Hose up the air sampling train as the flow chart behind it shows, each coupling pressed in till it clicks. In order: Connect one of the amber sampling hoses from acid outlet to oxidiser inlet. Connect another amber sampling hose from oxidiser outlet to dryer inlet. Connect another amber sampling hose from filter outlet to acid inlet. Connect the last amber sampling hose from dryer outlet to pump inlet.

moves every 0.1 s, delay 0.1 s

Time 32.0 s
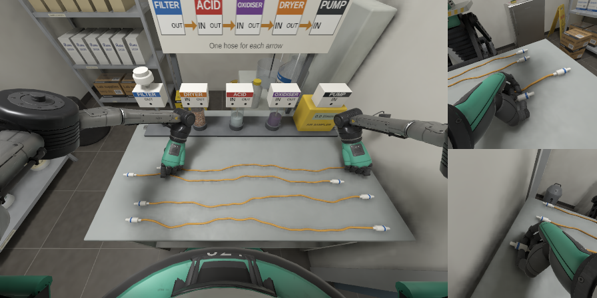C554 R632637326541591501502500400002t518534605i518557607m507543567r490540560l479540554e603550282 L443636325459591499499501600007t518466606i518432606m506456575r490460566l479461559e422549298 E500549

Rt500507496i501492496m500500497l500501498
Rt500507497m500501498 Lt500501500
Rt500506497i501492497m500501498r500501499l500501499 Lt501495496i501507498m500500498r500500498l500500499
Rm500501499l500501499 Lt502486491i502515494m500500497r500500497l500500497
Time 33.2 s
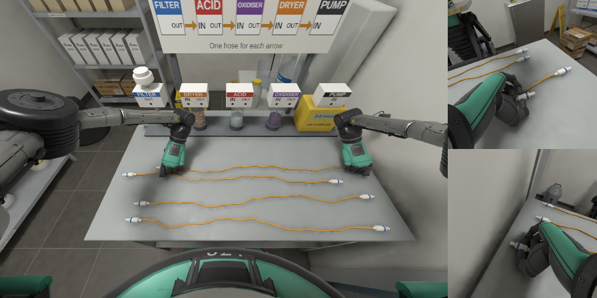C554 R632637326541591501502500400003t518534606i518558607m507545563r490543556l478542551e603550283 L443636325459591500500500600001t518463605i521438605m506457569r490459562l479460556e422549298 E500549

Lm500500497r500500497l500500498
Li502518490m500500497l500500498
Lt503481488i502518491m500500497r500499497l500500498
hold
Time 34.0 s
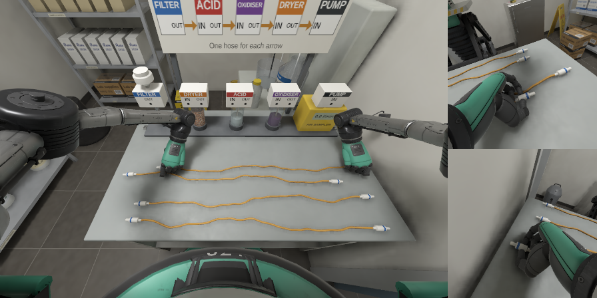C554 R632637326541591501502500400003t518534606i518558608m507545563r490543556l478542551e603550282 L443636325459591499500500600001t518463606i520438606m506456563r490458557l478458551e422549298 E500549

R500483498t501511495i503488493 L499484498r500499499
R500481496t501507497i502491496 L499481496i498514492
R500488496t500505497i500493496 L500488497i497514492
Rt501506497i497493496 L500496498t502485491
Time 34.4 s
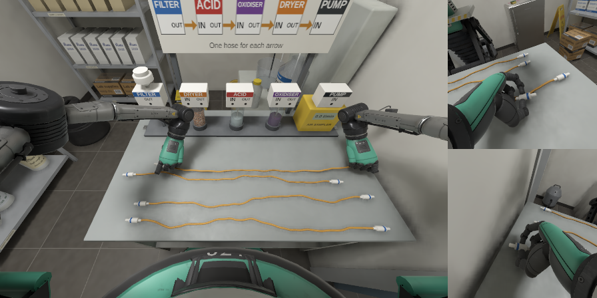C554 R632631325541591501502500400003t517534606i522558608m507545563r490543556l478542551e607546280 L443630324459591500500500600001t517463606i524438607m506455562r490457556l478458551e419546298 E500549

hold
hold
hold
hold
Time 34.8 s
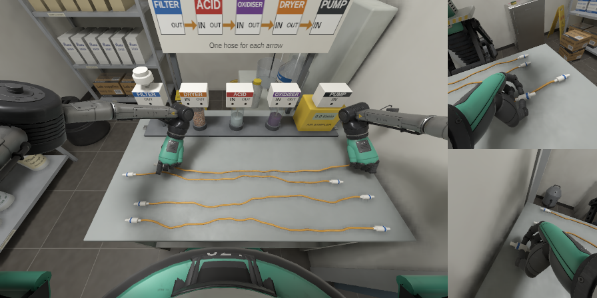C554 R632631324541591501502500400003t518534606i519558608m507545563r490543556l478542551e607545279 L443630324459591500500500600001t517463606i522438608m506455562r490457556l478458551e419545297 E500549

hold
R499490499503493503500 L502491499503507497500
R497481498507486505500e525476476 L504482498506514494500
R492477497509484506500t501506497 L508477498508516493500
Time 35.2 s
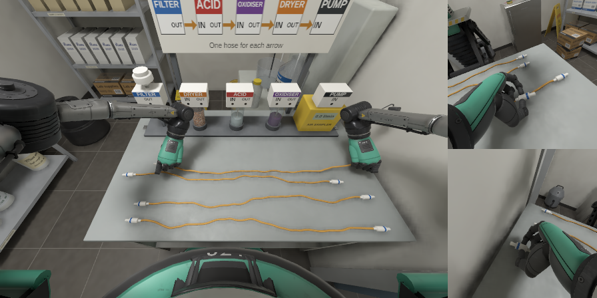C554 R632628324538592506509503400003t518534606i519558608m507545563r490543556l478542551e609543277 L444627324462592505506497600001t517463606i522438608m506455562r490457556l478458551e417544296 E500549

R487478497508484507500t502508496i502490495 L512478498508516493500e488478496
R483479499507484507500t502510495i502489493 L517479500507516493500
R480480502507484507500t502511494i502487492 L520480502507517493500
R476481504507484507500t502513493i502486491 L524481504506517493500
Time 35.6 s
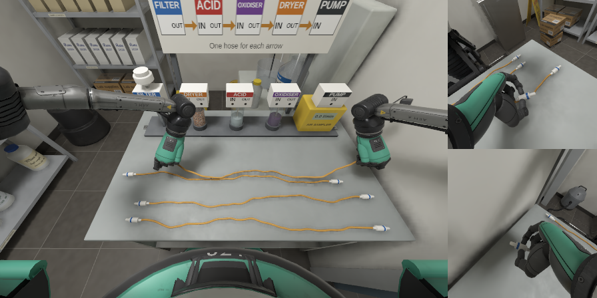C554 R625619325525593525531517406003t519534606i519558608m507545563r490543556l478542551e619535265 L450618325475594524529484594001t517463606i522438608m506455562r490457556l478458551e412535295 E500549

R473481504507484507500t501515492i502485491 L527481505506516492500
R469482505506483507500 L530481505506516492500
R467483507505483507500 L533482506506517493500
R464483509505483507500 L536483508505517493500
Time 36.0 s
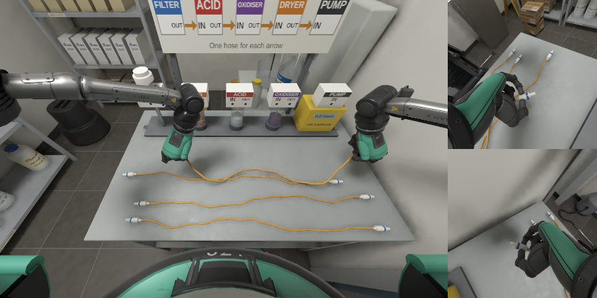C554 R612611327507592538551530419002t518534606i519557607m507545563r490543556l478542551e623533257 L463610327493593536549471582001t517463606i522438608m506455562r490457556l478458551e412530295 E500549

R462485510505484507500 L537484510504517493500
R460486511505483507500t502510495i501489493r500501499 L538485511504518493500t501486491
R459486512504482507500t503508496i501490494e497493507 L539486512504518493500
R459486514504482506500t502505498i501493497 L540487514504518493500
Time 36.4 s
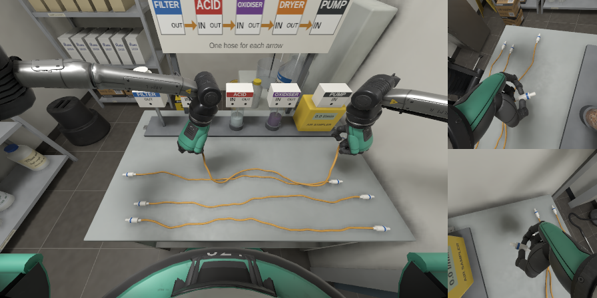C554 R594604332488589545566541437002t518534606i518558607m507545563r490543556l478542551e623532256 L480603332513590541565461565001t517463606i522438608m506455562r490457556l478458551e418527298 E500549

R459488515504483505500 L540488515504518494500
R459491516503482505500 L539490516504518495500
R460491517503482505500i501492496 L538491517503519495500
R462492518504482504500 L537492518503519495500e521496504
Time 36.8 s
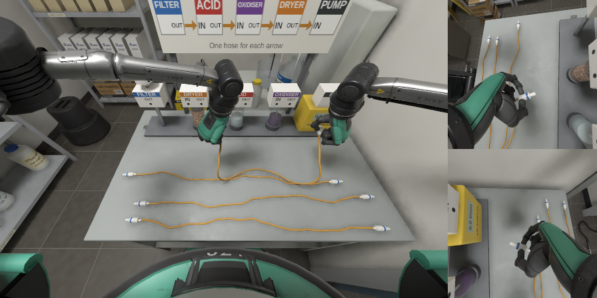C554 R574599339468584543577550461003t519533606i519558608m507545563r490544556l478542551e620529264 L500598339534586538577451541001t516463606i522438608m506455562r490457556l478458551e429526301 E500549

R463494519504482503500t501507496i501492495 L535494519504518496500
R467496520504482503500 L531495520504518497500
R470497521504482503500 L528497521504519497500
R473498523504483503500t501508496i501490495e487497517 L525499523504518497500
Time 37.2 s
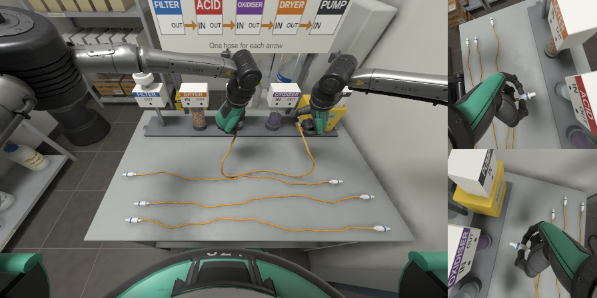C554 R560597346455581538582554482003t519534606i519558608m507545563r490544556l478542551e616528270 L513596346546583532582446519001t516463606i522438608m506455562r490457556l478458551e437525302 E500549

R476501525503485502500t501510495i501489494 L522501525504515497500
R483503527502491501500t502512494i502488493 L517504526502508498500
R489505525t502513493i503486492 L511505526
R494503516t502515492i502485490 L505503516501500500500
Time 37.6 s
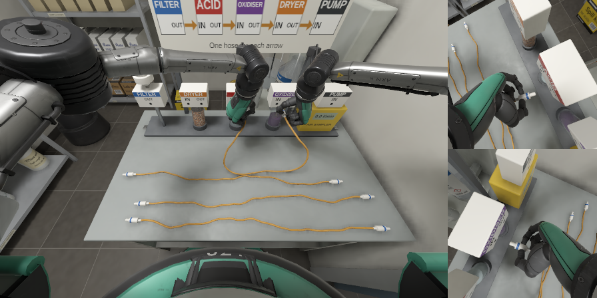C554 R551597357447579532583556499003t519534606i522557608m507545563r490544556l478542551e610528278 L522597357554580526583444503001t516462606i522438608m506455562r490457556l478458551e445528303 E500549

Ri499485490 L501501505
Rt502513494i502487492 L499500500
Rt502508496i501491495
Rt502505498i501493497
